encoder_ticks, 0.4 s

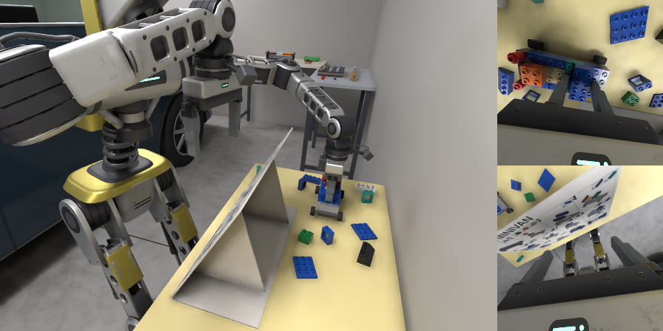R joints 100 22 -75 110 -74 104 -88, 340 -36 321, 0 0 -100, 0 -100 0, 110. L joints 82 53 -102 85 86 -71 47, 482 322 68, 0 0 -100, 26 -97 0, 41. Torso joints 408. Base. Camera 676 -440 532, -48 75 -45, 84 55 3
3187,2296,1191,3302,1202,3227,1043,110,2978,2656,892,3011,3032,1236,2587,41,408,0,0,2048

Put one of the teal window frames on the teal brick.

3187,2296,1191,3303,1201,3227,1043,110,3000,2672,903,3030,3038,1206,2587,41,408,0,0,2048
